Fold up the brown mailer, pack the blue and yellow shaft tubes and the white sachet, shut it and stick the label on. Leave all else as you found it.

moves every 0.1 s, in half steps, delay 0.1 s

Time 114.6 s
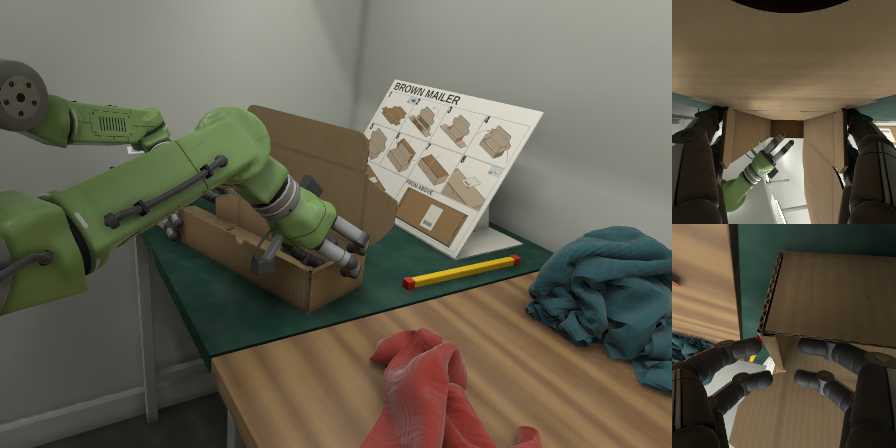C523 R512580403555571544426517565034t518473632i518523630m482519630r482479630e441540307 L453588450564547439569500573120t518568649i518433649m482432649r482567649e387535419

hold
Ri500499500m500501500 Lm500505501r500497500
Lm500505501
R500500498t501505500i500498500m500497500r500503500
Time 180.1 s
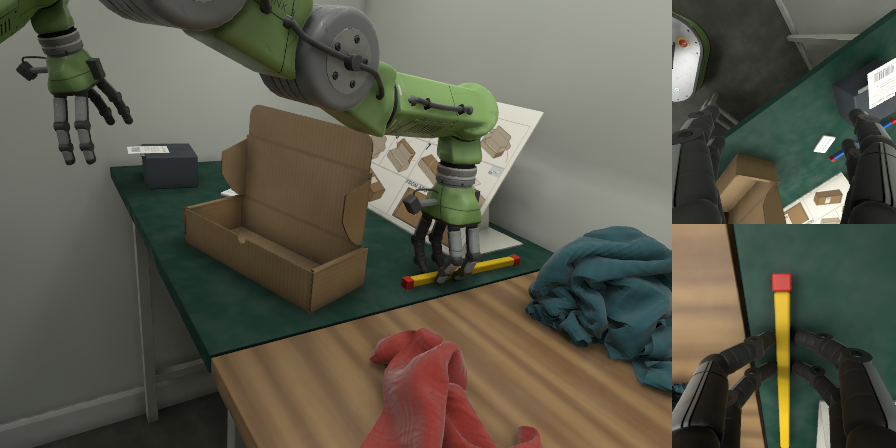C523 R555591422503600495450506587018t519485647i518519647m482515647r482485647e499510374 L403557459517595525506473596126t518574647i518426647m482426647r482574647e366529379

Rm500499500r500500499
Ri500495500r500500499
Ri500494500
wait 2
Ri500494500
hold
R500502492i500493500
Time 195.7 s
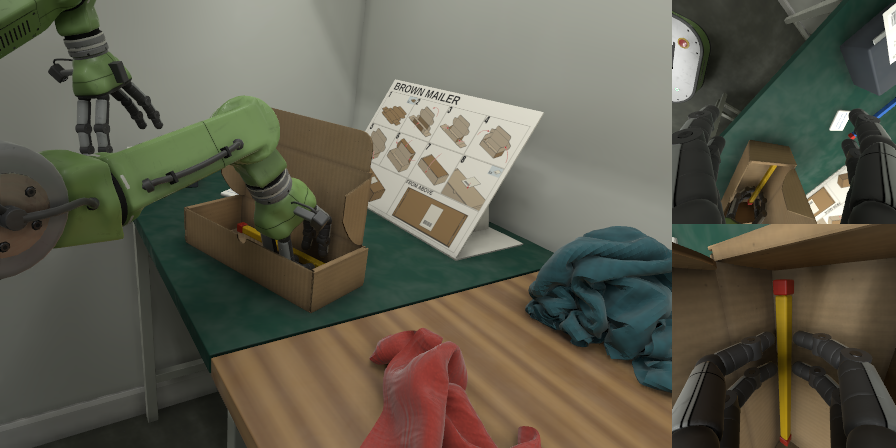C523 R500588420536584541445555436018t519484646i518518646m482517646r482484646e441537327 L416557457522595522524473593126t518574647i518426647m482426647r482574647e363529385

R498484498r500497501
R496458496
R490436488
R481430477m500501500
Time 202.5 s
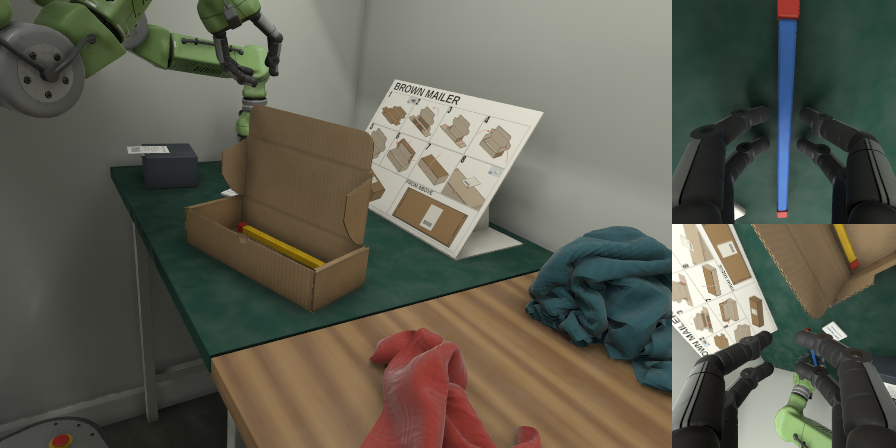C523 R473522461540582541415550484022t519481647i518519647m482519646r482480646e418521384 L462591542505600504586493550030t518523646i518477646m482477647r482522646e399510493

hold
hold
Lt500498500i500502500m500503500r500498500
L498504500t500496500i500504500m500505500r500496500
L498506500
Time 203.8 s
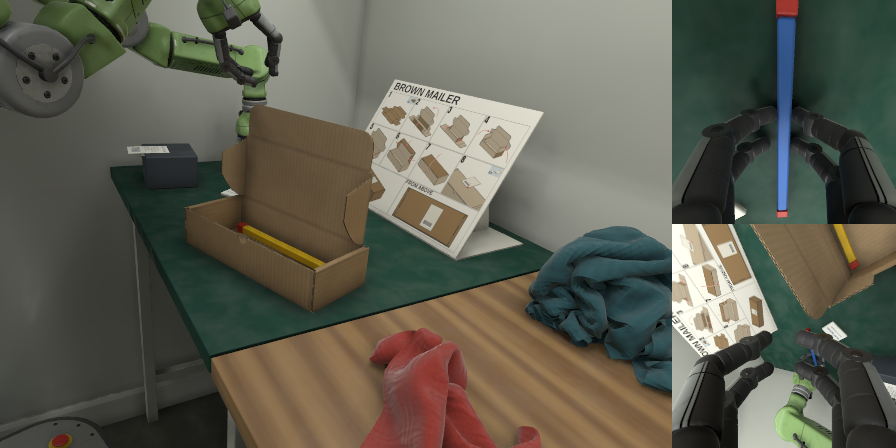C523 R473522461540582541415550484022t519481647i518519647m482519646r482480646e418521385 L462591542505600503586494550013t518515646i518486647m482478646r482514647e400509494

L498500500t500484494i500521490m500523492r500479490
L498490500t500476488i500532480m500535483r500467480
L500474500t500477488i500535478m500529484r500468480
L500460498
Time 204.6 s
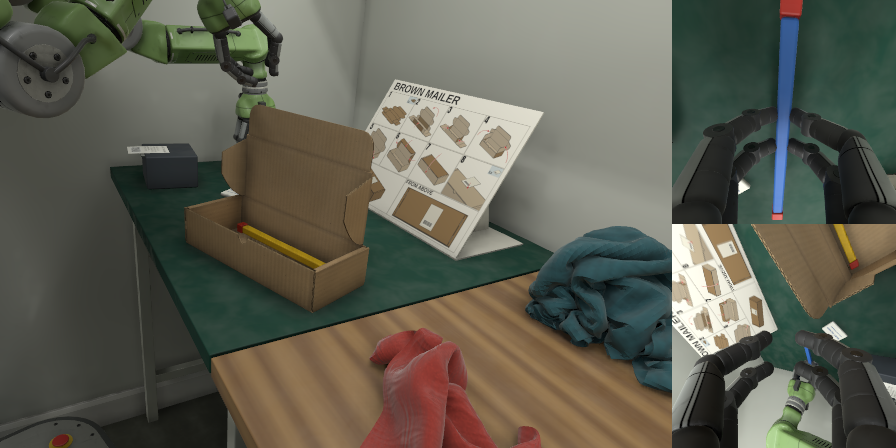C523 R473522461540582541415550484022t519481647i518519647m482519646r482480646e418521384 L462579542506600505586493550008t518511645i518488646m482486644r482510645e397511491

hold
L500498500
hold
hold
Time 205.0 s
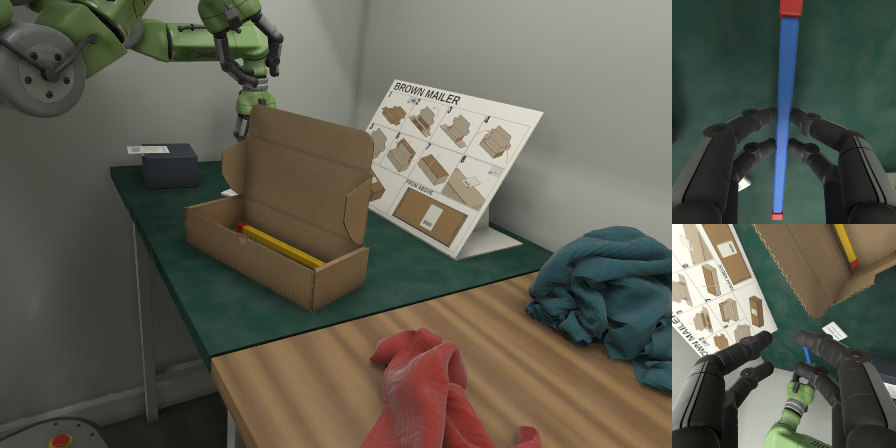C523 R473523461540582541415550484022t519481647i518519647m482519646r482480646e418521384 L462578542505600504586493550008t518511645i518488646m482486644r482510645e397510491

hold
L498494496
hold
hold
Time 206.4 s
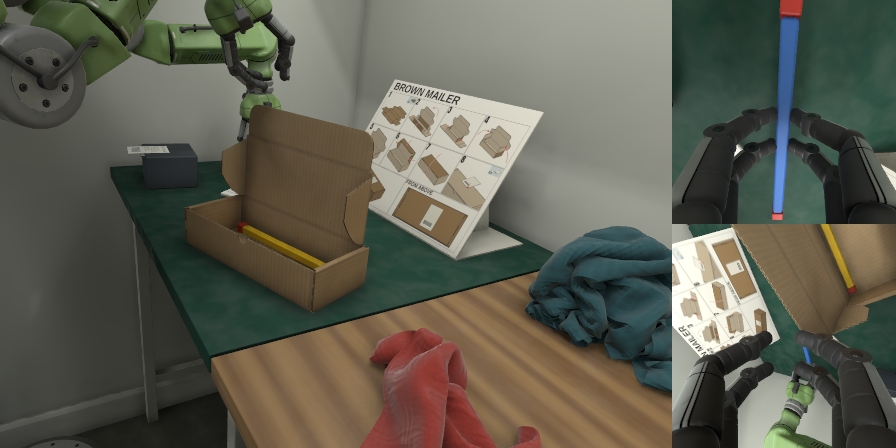C523 R480522446539582542415550482022t519481647i518519647m482519646r482480646e426521368 L467578526506600504585493552008t518511645i518488646m482486644r482510645e404510475

B477439509
B477439509
B477441508
B479445507
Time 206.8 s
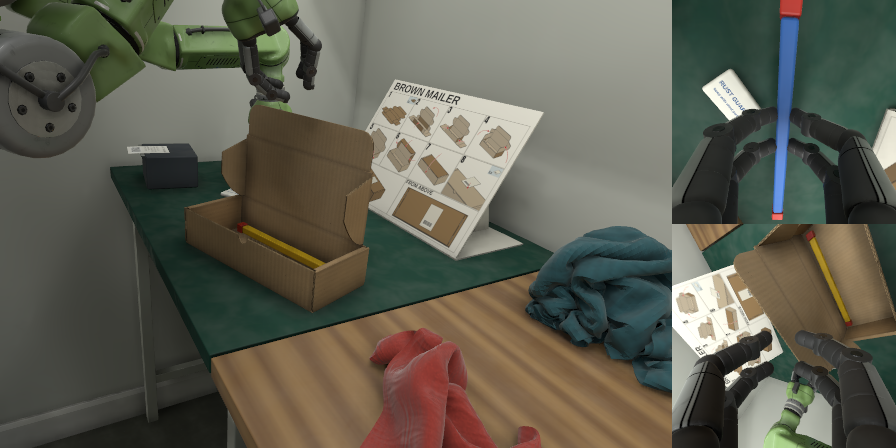C523 R491522424538582543416550480022t519481647i518519647m482519646r482480646e439521345 L476578504505600504584493554008t518511645i518488646m482486644r482510645e414510451

B481451507
B484458506
B487466505
B491476503
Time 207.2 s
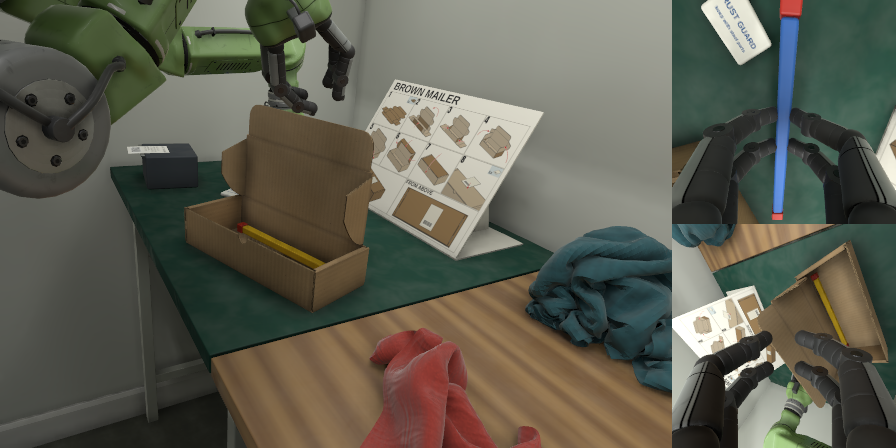C523 R500523405537582544416550478022t519481647i518519647m482519646r482480646e450521326 L484578485505600505583493555008t518511645i518488646m482486644r482510645e423510432

B495487501
hold
hold
hold
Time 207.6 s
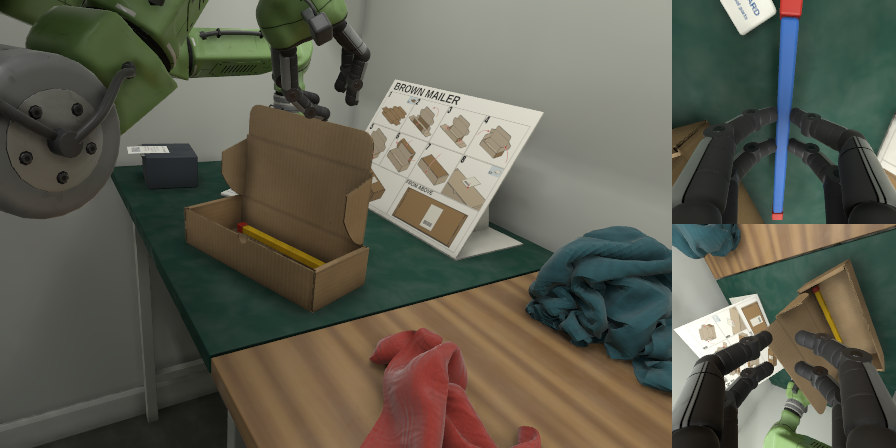C523 R504523400537582544416550478022t519481647i518519647m482519646r482480646e454521320 L487578479505600505583493556008t518511645i518488646m482486644r482510645e426510426

Lt500477487i500535478r500472484
hold
hold
hold
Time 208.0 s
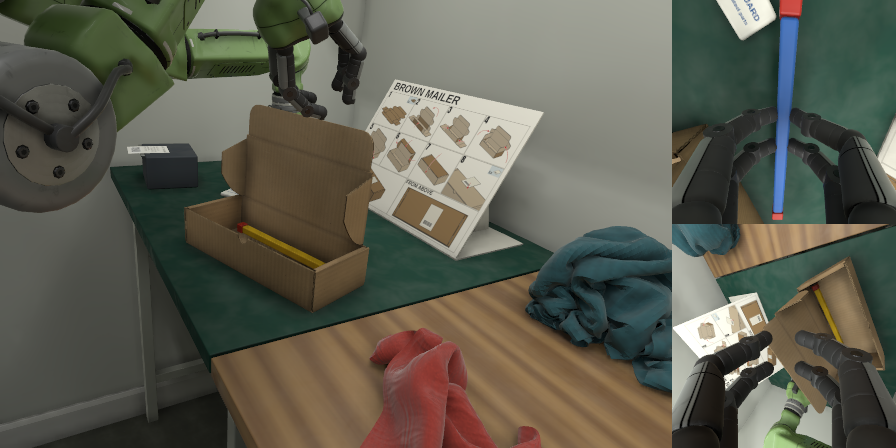C523 R503522401537582544416550478022t519481647i518519647m482519646r482480646e453521320 L486578480505600504583493556007t518511645i518488646m482486644r482510645e425510426

hold
hold
L507460480504498494500
L517418461510494488500
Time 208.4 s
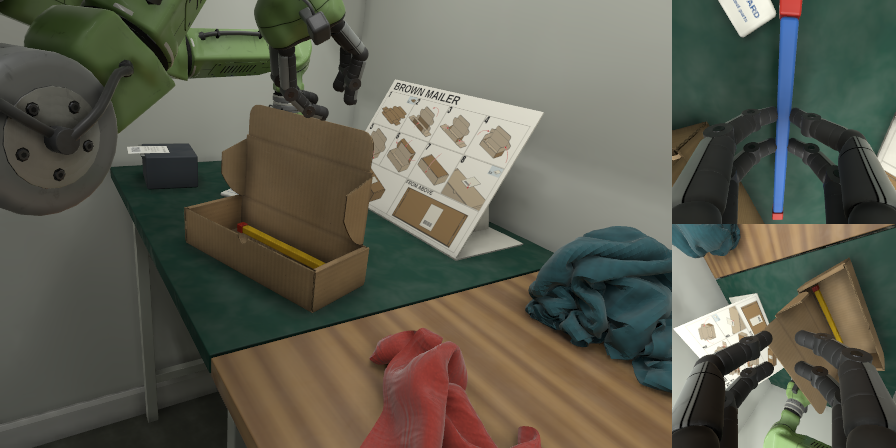C523 R503522400537582544416550478022t519481647i518519647m482519646r482480646e453521320 L487578480505600504583493556007t518511645i518488646m482486644r482510645e426510425

L520400449514494487500
L520402449512494488500
L522402451510494488500
L524402455510494488500
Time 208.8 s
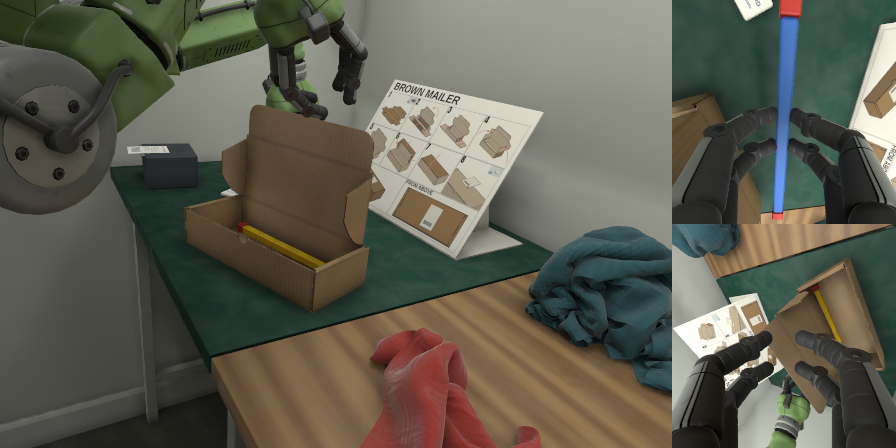C523 R503522400537582544416550478022t519481647i518519647m482519646r482480646e453521320 L490562472513598513580482558007t518511645i518488646m482486644r482510645e422513416

L522404455512494488500
L522404453512494488500
L520404449512494488500
L514408442510494488500
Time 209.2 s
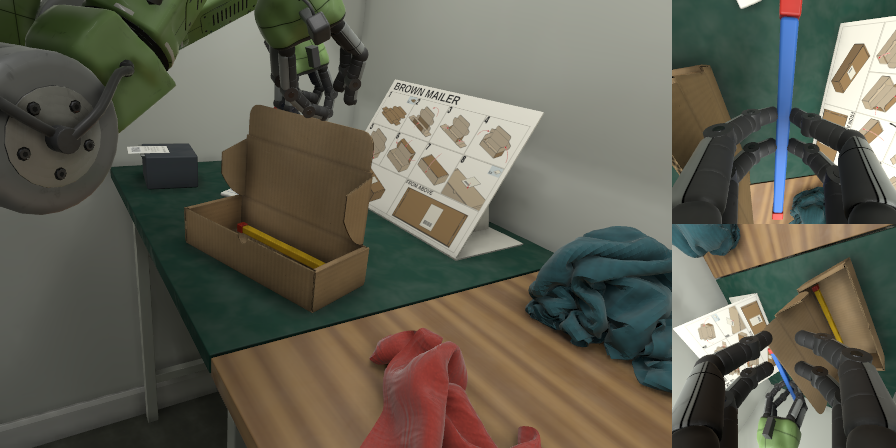C523 R503523400537582544416550478022t519481647i518519647m482519646r482480646e454521320 L496539462522595523574468559007t518511645i518488646m482486644r482510645e422511410

L495430428506492490500
L473458415502490494500r500473485
L453498416498492500500
L443530422494492504500
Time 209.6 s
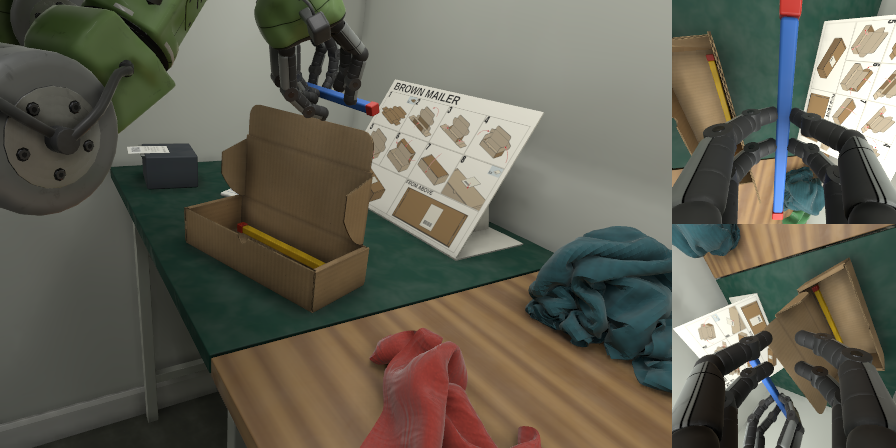C523 R503523400537582544416550478022t519481647i518519647m482519646r482480646e453521320 L496525447527591530568460561007t518511645i518488646m482486644r482510645e420510401

L438552430490492506500
L442562436488494506500
L450576444490494506500
L460588453492494506500
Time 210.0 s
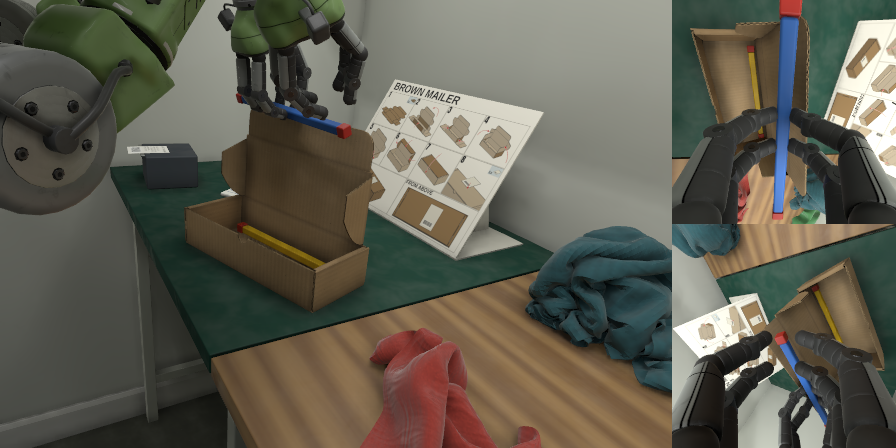C523 R503522400537582544416550478022t519481647i518519647m482519646r482480646e454521320 L484534432524593527565464567007t518511645i518488646m482486644r482510645e407516393

L473598467492494506500
L487602480492492504500
L496602492492494506500
L504598500492496506500
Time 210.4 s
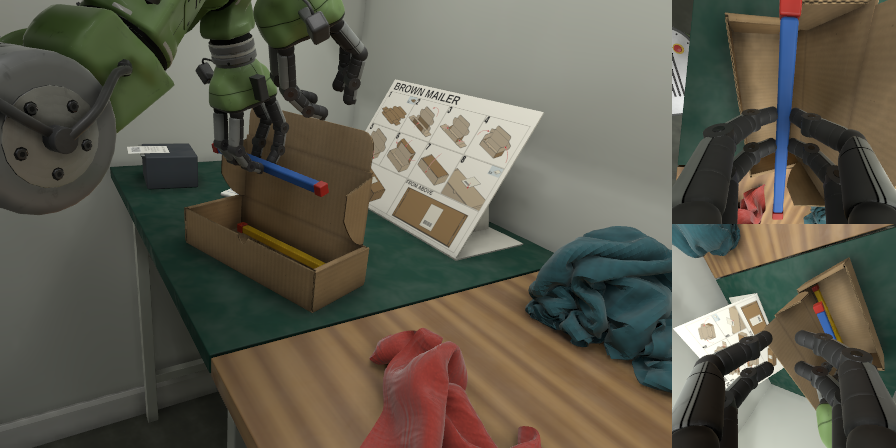C523 R503522400537582544416550478022t519481647i518519647m482519646r482480646e454521320 L478554425519596522563470572007t518511645i518488646m482486644r482510645e398524389

Re500498500 L513586514488498510500e525520515
L519574523484498513500
L515562519484498511500
L508558510488500508500
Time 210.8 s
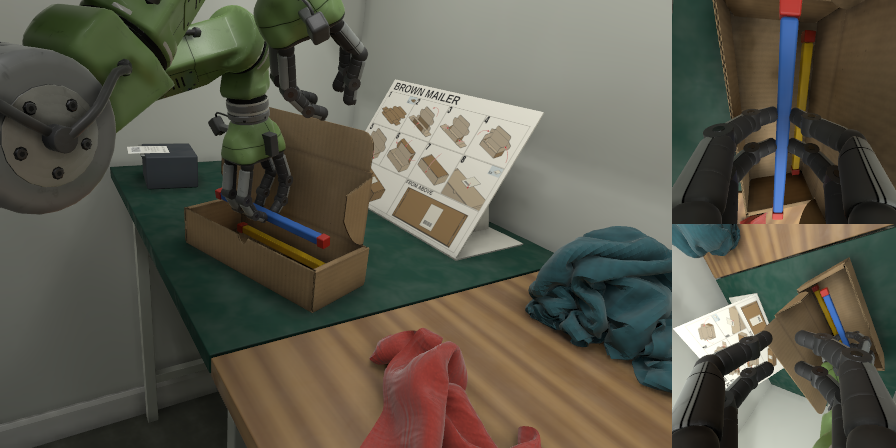C523 R503523400537582544416550478022t519481647i518519647m482519646r482480646e454521320 L481574427511598514563482575007t518511645i518488646m482486644r482510645e403528392

L500550502494500504500
L498542500
L496536498500500500500
L496532500t501477487i499535477m499528484r499473486
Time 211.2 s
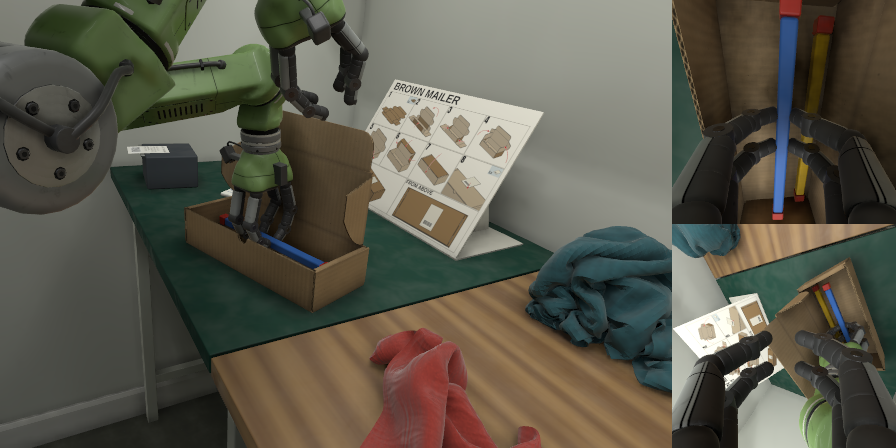C523 R503522400537582544416550478022t519481647i518519647m482519646r482480646e453521320 L482585428506599508563490577007t518511645i518488646m482486644r482510645e406529394

L498518500
hold
hold
L498498498
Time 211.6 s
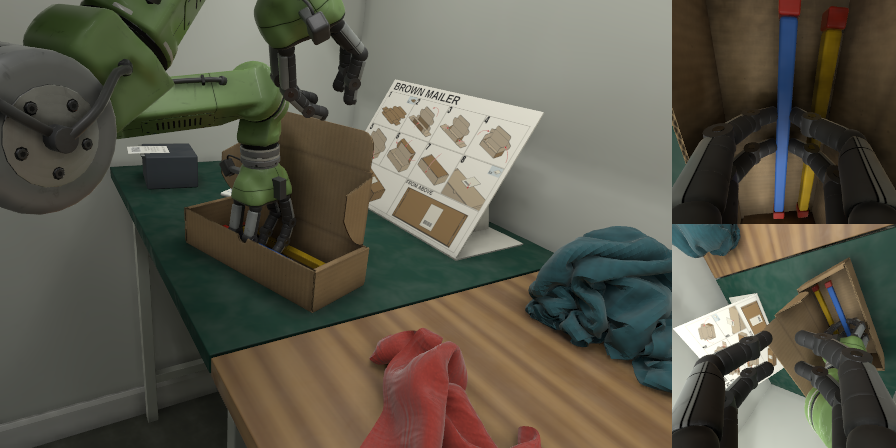C523 R503523400537582544416550478022t519481647i518519647m482519646r482480646e453521320 L482590429506599508564490577007t519511645i518488646m482487644r482510645e406530394

hold
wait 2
L498500500
hold
hold
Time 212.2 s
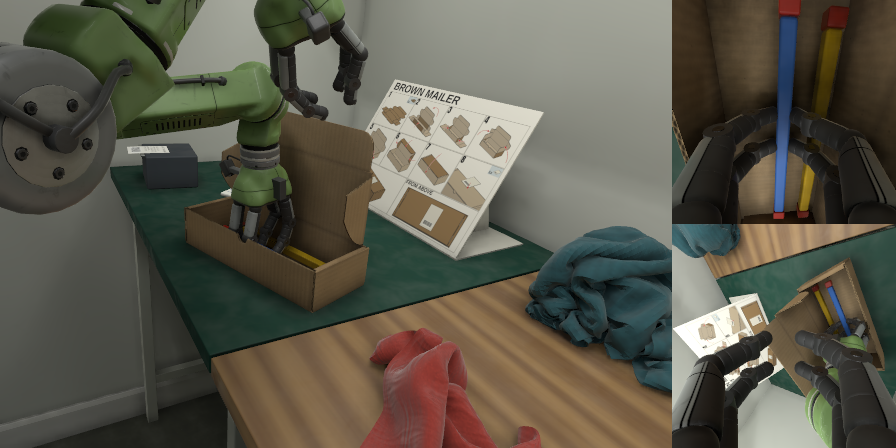C523 R503522400537582544416550478022t519481647i518519647m482519646r482480646e453521320 L482590428506599508564490576007t519511645i518488646m482487644r482510645e406530394

hold
Lt500488494i500519491m500515493r500485494
Lt500501500i500501500m500501500r500499500
Li500499500m500499500r500501500
Lt500501500i500499500m500499500r500501500
Lt500501499i500499499m500498499r500501499
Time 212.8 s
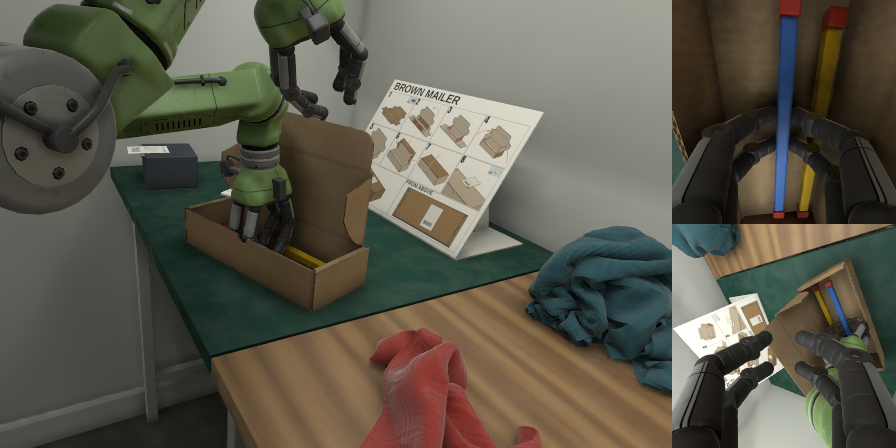C523 R503522400537582544416550478022t519481647i518519647m482519646r482480646e453521320 L482590429506599508564490576011t519513646i518486646m482485645r482512646e406530394

Lt500502500i500498500m500498500r500502500
Lt500502500m500498500
Lm500499500r500502500
L498484498t500502500i500497500m500499501r500504500
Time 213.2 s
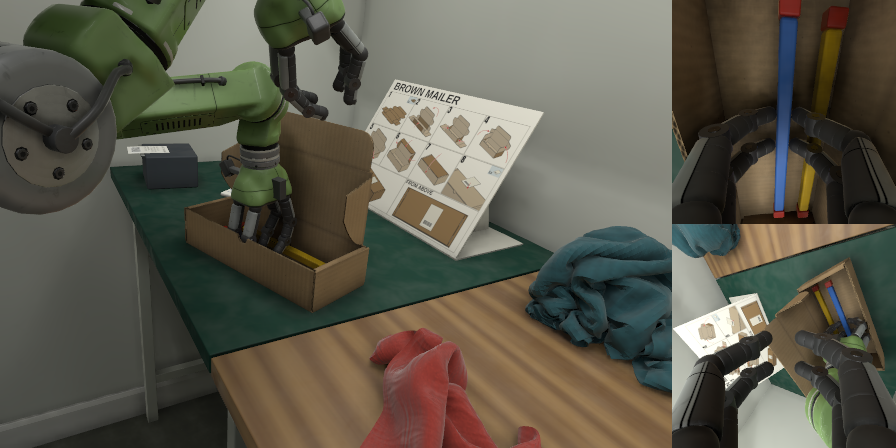C523 R503522400537582544416550478022t519481647i518519647m482519646r482480646e453521320 L482590429506599508564490576015t519515645i518484646m482483644r482514646e406530394

L498458500t500503500r500504500
L498436498t500503501m500499502r500504500
L494428494
L485422481m500499501
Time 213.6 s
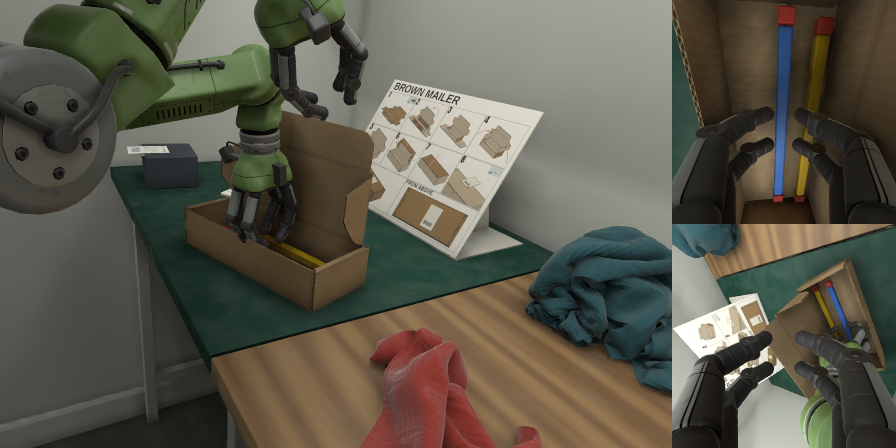C523 R503523400537582544416550478022t519481647i518519647m482519646r482480646e453521320 L481583428507599508564489576020t519518646i518482646m482482645r482518646e406528394

L473418467
L473436467
L485468481i500499500
Lt500501500
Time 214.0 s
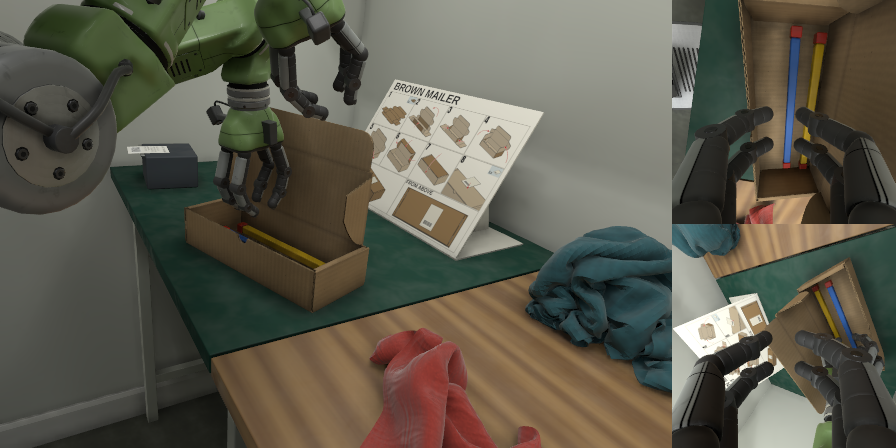C523 R503522400537582544416550478022t519481647i518519647m482519646r482480646e453521320 L477567423507599509564489576022t519519646i518481646m482481646r482519646e403524392

hold
hold
L498498500
hold
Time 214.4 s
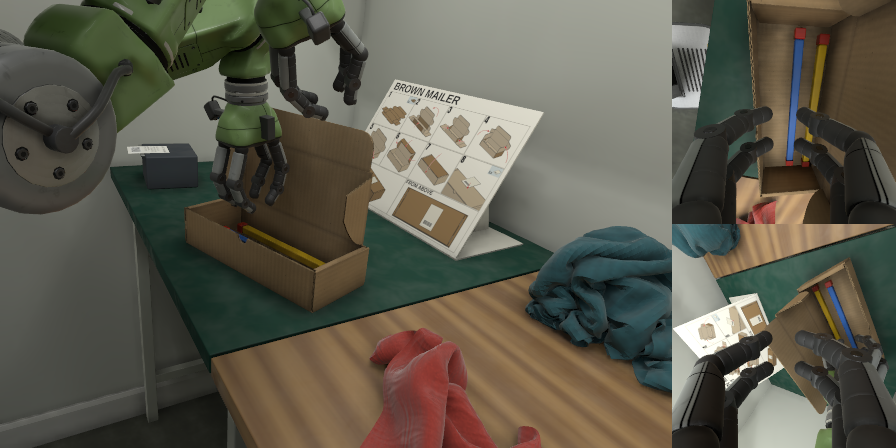C523 R503523400537582544416550478022t519481647i518519647m482519646r482480646e454521320 L477566423506599508564490576023t519520646i518480646m482481646r482519646e403524392

hold
hold
L498498500
hold
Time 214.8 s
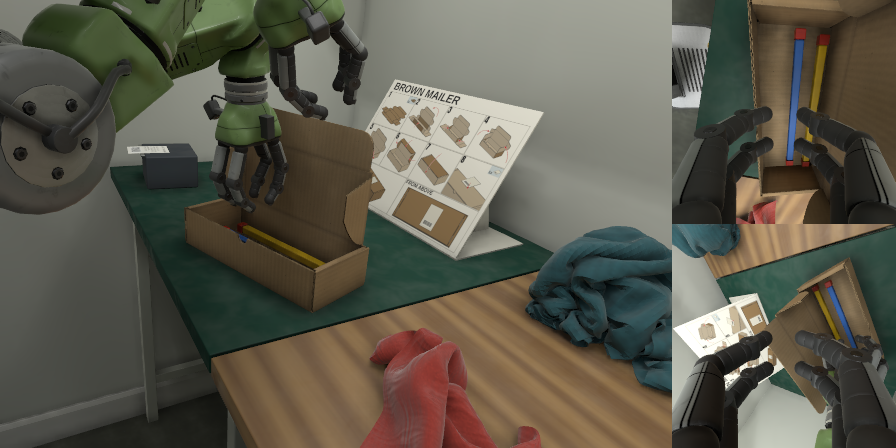C523 R503522400537582544416550478022t519481647i518519647m482519646r482480646e453521320 L477566423506599508564490576023t519520646i518480646m482481646r482519646e403524392

hold
L461492525500476496500t500503500i500497500m500496500r500504500
L422484553498452492500t500509500i500491500m500490500r500510500
L404482565498442492500t500514500i500486500m500485500r500515500
L406482567498440492500t500517500i500482500m500482500r500518500
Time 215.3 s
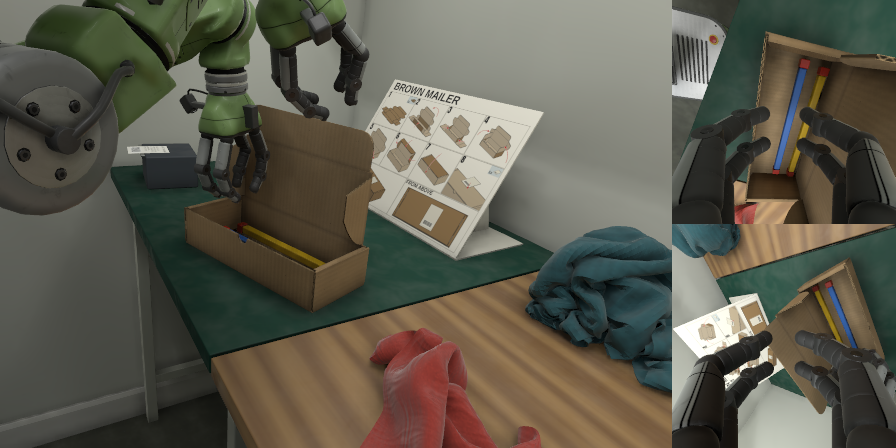C523 R503523400537582544416550478022t519481647i518519647m482519646r482480646e453521320 L467564430508599509545488589033t519525646i518476646m482476646r482524646e397524391

L409484569500440492500t500518500i500481500m500481500r500518500
L417486573500438494500t500518500i500481500m500481500r500519500
L435492582498434494500t500513500i500486500m500486500r500516500
L455500592496432494500i500491500r500514500
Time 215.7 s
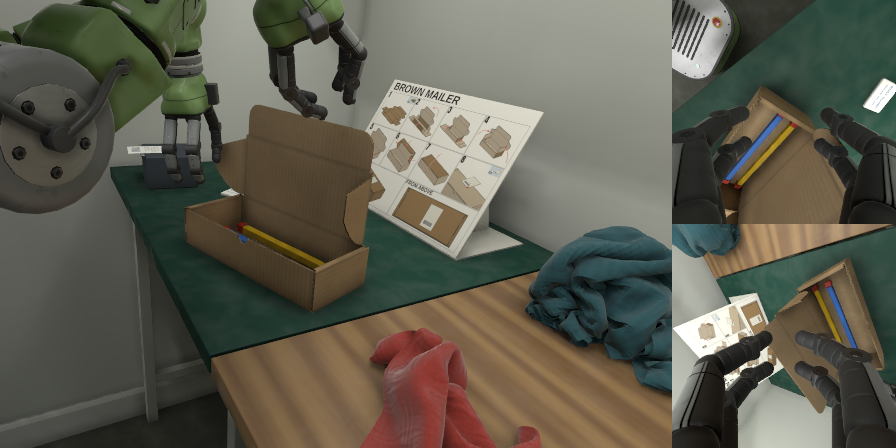C523 R503522400537582544416550478022t519481647i518519647m482519646r482480646e453521320 L449561446510599512501488599077t519547647i518454647m482454647r482545646e387523390

L480510601496432496500r500506500
L502518606496434496500r500501500
L520524607496438496500m500499500r500498500
L532526603496440496500
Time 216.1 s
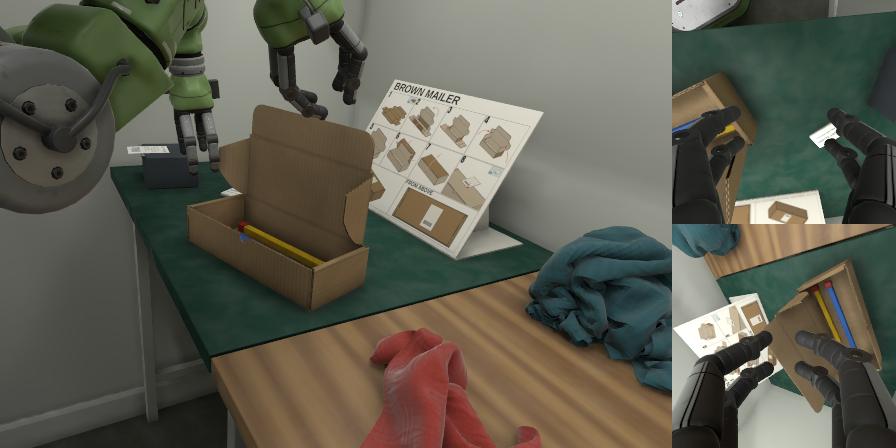C523 R503522400537582544416550478022t519481647i518519647m482519646r482480646e454521320 L446564467507599511454493588087t519551647i518448647m482448647r482554646e392521400

L536526601496440496500
L536526601496440496500
L536526603498442496500
L533524595498446496500
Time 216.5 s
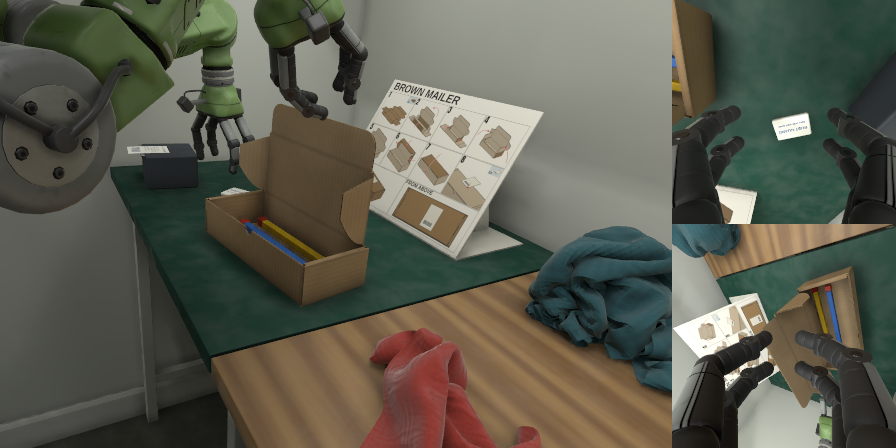C523 R503522400537582544416550478022t519481647i518519647m482519646r482480646e453521320 L453570489505600509420498560087t519552647i518448647m482448647r482552646e404515419

L520512559500466496500
L507502520
L502498498
hold
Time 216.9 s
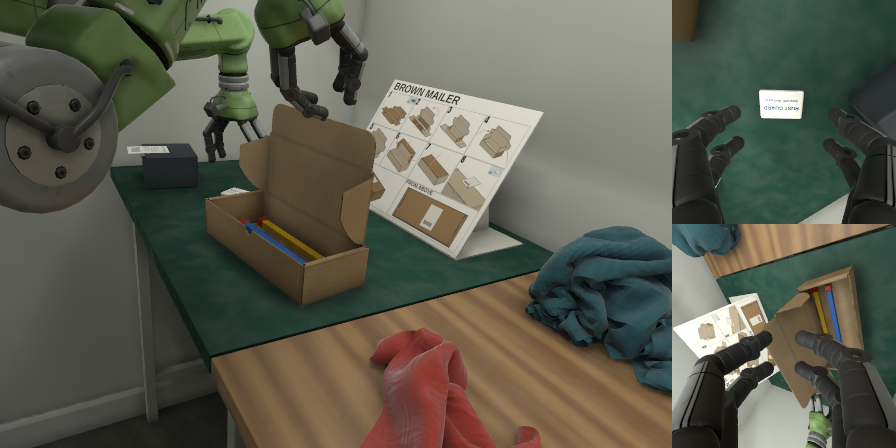C523 R503523401537582544416550478022t519481647i518519647m482519646r482480646e453521320 L457573500504600509410500543087t519552647i518448647m482448647r482552646e410508431

hold
hold
L504500500
hold
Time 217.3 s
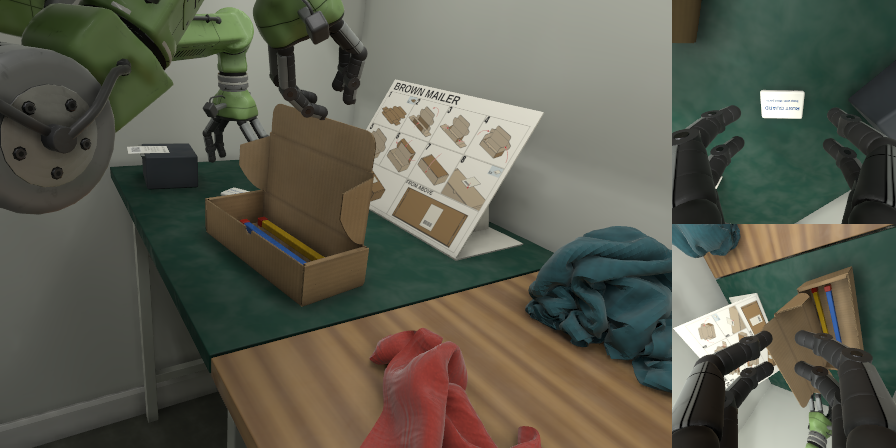C523 R503522400537582544416550478022t519481647i518519647m482519646r482480646e453521320 L457573500505599509410500543087t519552647i518448647m482448647r482552646e410508430

L502500498
hold
hold
hold
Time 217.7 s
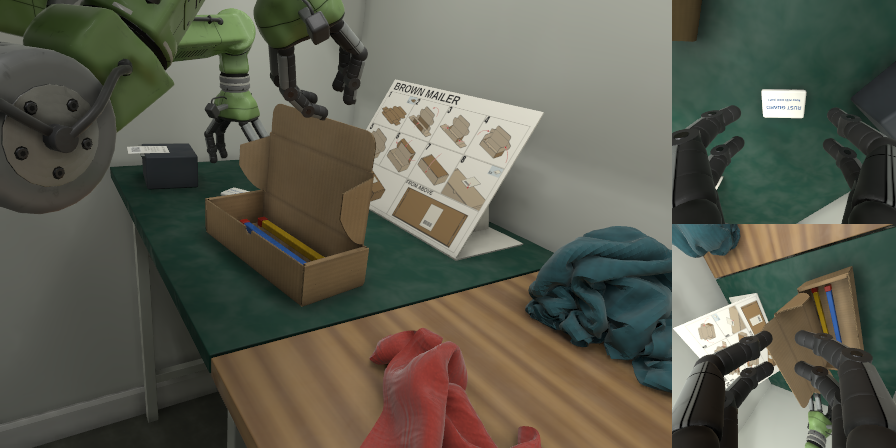C523 R503522400537582544416550478022t519481647i518519647m482519646r482480646e453521320 L458573500505599509410500543087t519552647i518448647m482448647r482552646e411508431

L500532500500498500500
L502564502
L502570504
L502558504
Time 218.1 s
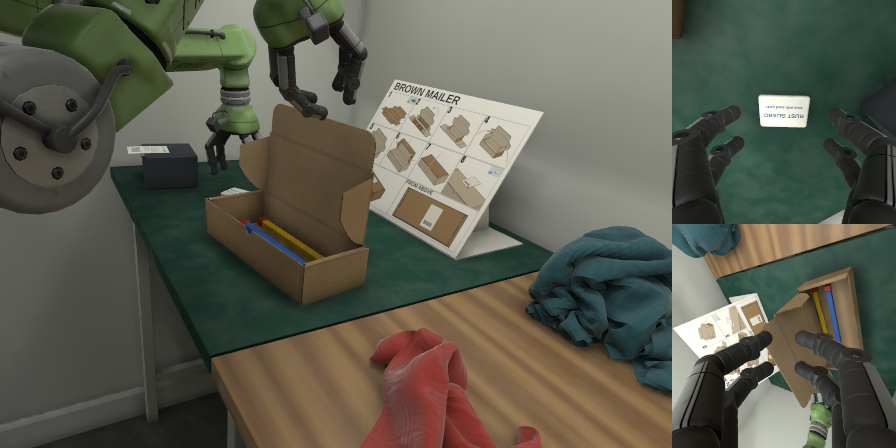C523 R503522400537582544416550478022t519481647i518519647m482519646r482480646e453521320 L458582500504600509409500542087t519552647i518448647m482448647r482552646e411510431

L502546502
L500536500
L500518498
hold
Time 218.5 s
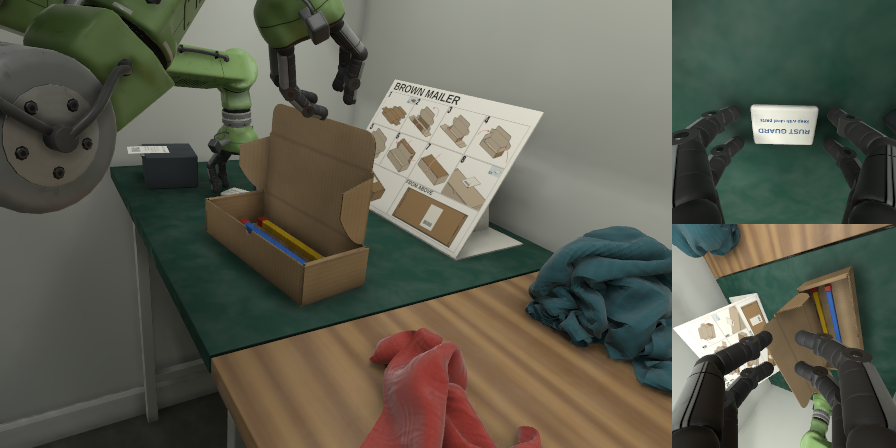C523 R503522400537582544416550478022t519481647i518519647m482519646r482480646e453521320 L458591501504599509410500543088t519552647i518448646m482448647r482552646e413511434

L498504498
hold
Lt500498500i500504500m500503500r500497500
L498506498t500492500i500510500m500508500r500491500
L498508498t500488500i500513500m500512500r500488500
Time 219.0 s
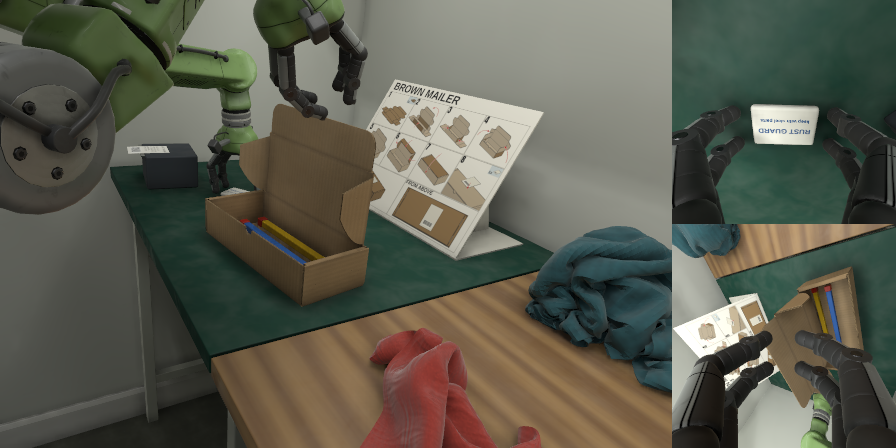C523 R503522400537582544416550478022t519481647i518519647m482519646r482480646e453521320 L458591501505599509409501543088t519551647i518448646m482449647r482551646e413511434

Li500514501m500512500r500488500
L498508496i500514501m500510500r500495500
Lt500493500m500505500r500495500
L496510496t500494500m500499500r500501500
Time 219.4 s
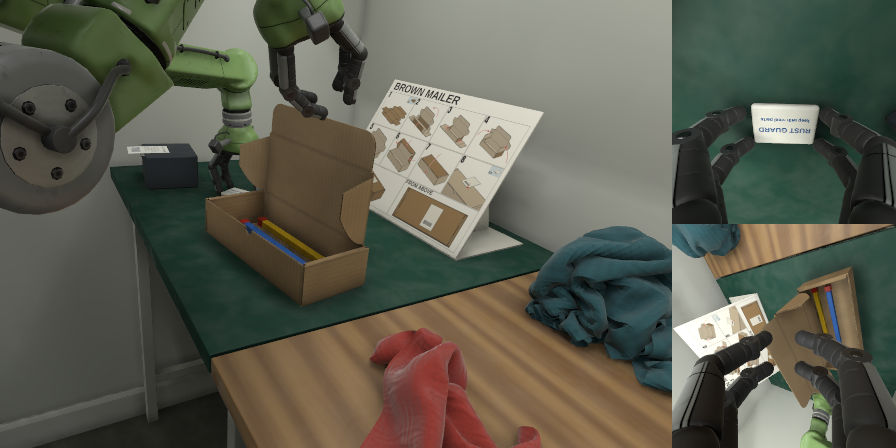C523 R503522400537582544416550478022t519481647i518519647m482519646r482480646e453521320 L459591502505599509409501543073t519543647i518454646m482460647r482541647e413511434

Lt500496500i500507500m500507499r500492500
Lt500495500i500510500m500510499r500490499
Lt500494500i500511500m500512499r500489499
hold
hold
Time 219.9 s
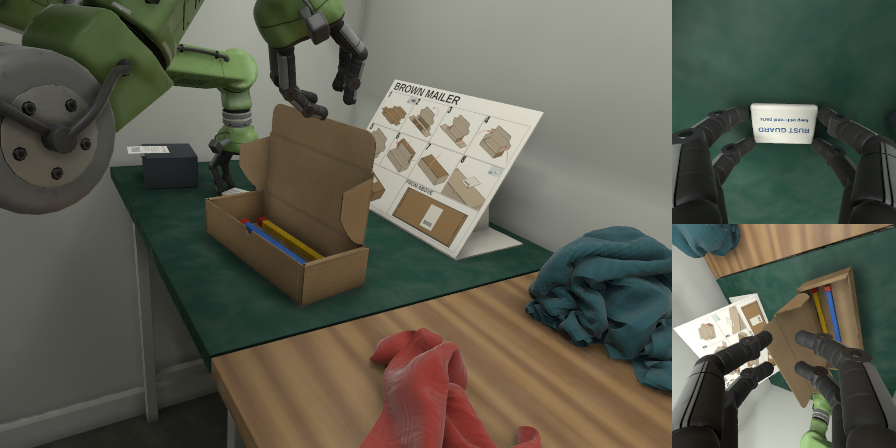C523 R503522400537582544416550478022t519481647i518519647m482519646r482480646e453521320 L459591502505599509409501542069t519541647i518456646m482461647r482539646e413511434

hold
L496498496
L496480496
L496448498t500496499i500505500
Re500498500 L498426498t500491499i500509499m500509499r500492499e496492492
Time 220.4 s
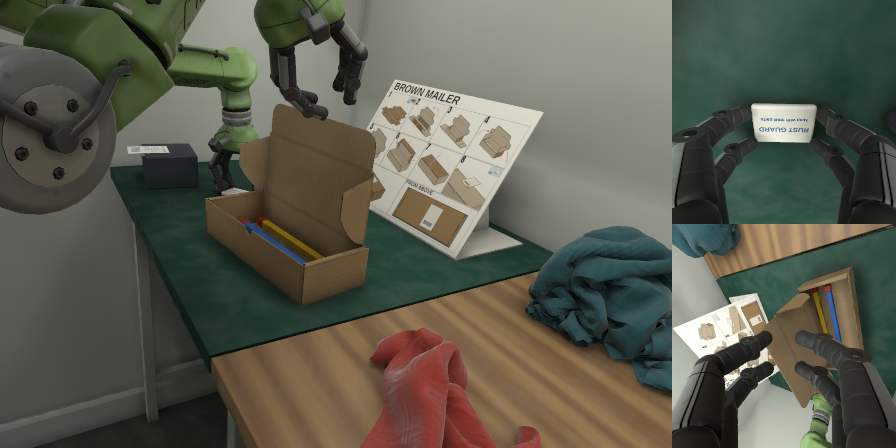C523 R503523400537582544416550478022t519481647i518519647m482519646r482480646e453521320 L459589501505599509409500542064t519540647i518460647m482466646r482534646e412511433

L498444498t500490499i500511499m500510499r500490499
L498476496t500489499i500512499m500512498r500489499
Li500514498m500514497r500488498
Lt500489498i500516498m500516496r500487497
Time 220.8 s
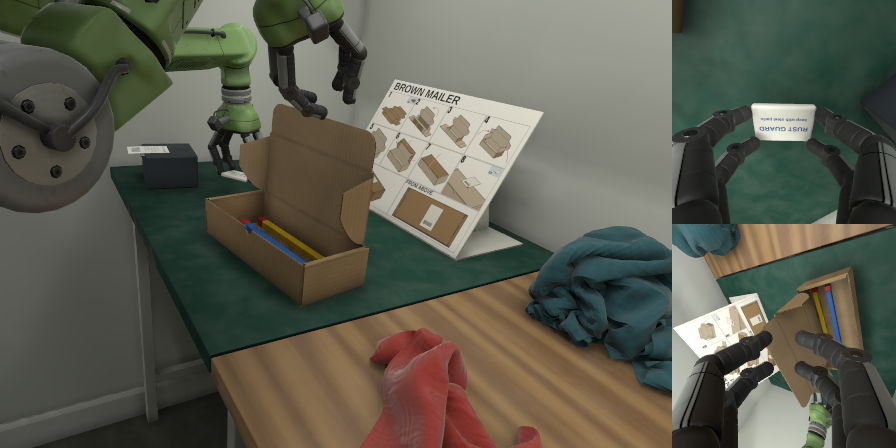C523 R503522400537582544416550478022t519481647i518519647m482519646r482480646e453521320 L458579501505599510409500542062t519538647i518460647m482466647r482533646e412510432

Lt500489498i500517497m500517496r500486497
Lt500490498i500514498m500515497r500488497
Lt500492499i500511499m500511498r500491498
L496496498t500494499i500508499m500509498r500493498
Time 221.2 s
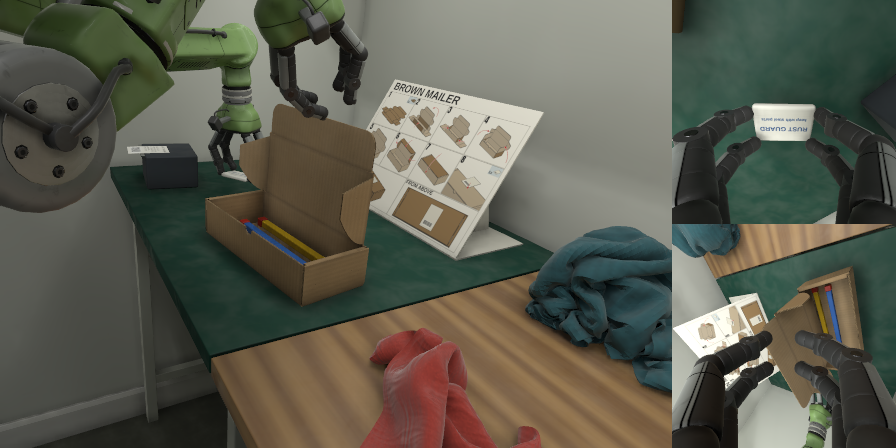C523 R503522400537582544416550478022t519481647i518519647m482519646r482480646e453521320 L458579501504599509409500542060t519537647i518461646m482467647r482532646e412510432

Lt500495499i500506499m500507499r500495499
Lt500496499i500505499m500506499r500496499
Li500506499
Lt500493499i500509499m500508498r500494499
L483490481500502500500t500491499i500511499m500510498r500491499
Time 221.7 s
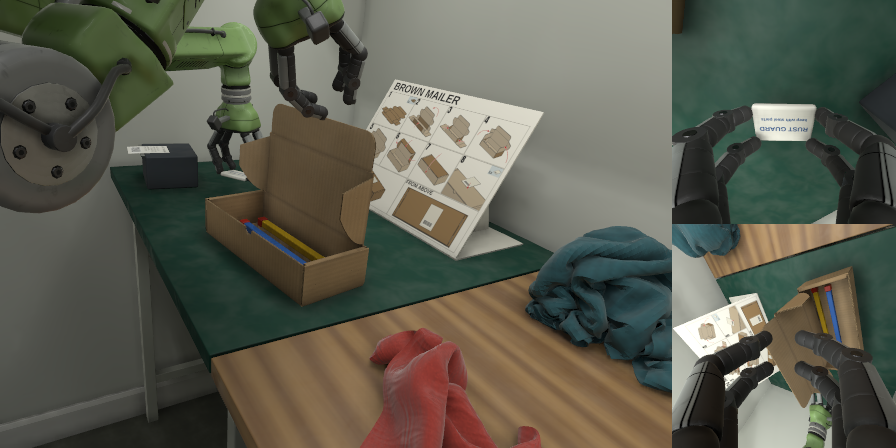C523 R503522400537582544416550478022t519481647i518519647m482519646r482480646e453521320 L458579501504599509409500542062t519538646i518460646m482467647r482533646e411510432

L452476454498508502500t500490499i500512499m500512498r500490498
L428466435496512504500
L420462429494514504500t500492499m500511498
L427464423494514504500i500510499m500510498r500491498
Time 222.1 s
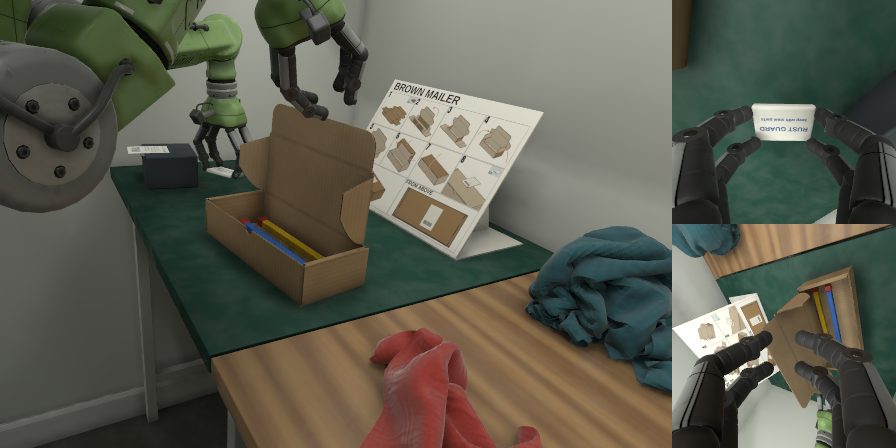C523 R503523400537582544416550478022t519481647i518519647m482519646r482480646e453521320 L450575494504600508412499547061t519538646i518461646m482467647r482533646e405514424

L441466416494516504500t500494499i500509499m500509498r500493499
L471472409494516504500i500508499m500508498
L511480404496518502500t500495499r500494499
L545488408500518498500
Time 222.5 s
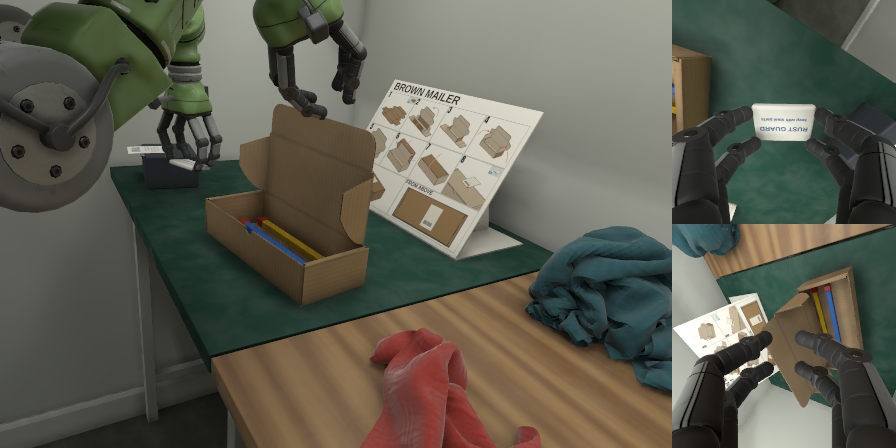C523 R503522400537582544416550478022t519481647i518519647m482519646r482480646e453521320 L438568476503600505417499556061t519538646i518461646m482467647r482533646e395517409

L567494414502516498500t500493499
L577498419502514498500t500492499i500509499m500509498r500492498
L581500423500514496500i500510499m500510498r500491498
L581502425500514494500t500491499
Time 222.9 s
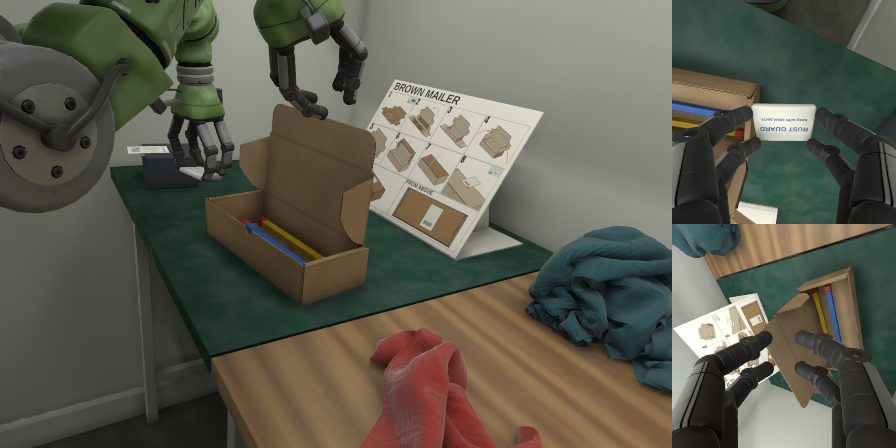C523 R503522400537582544416550478022t519481647i518519647m482519646r482480646e453521320 L450567458504600507425499566062t519538646i518461646m482467646r482533646e394518400

L581500425502512494500
L579502425502512496500
L581504427502514496500t500493499
L576516447502512496500
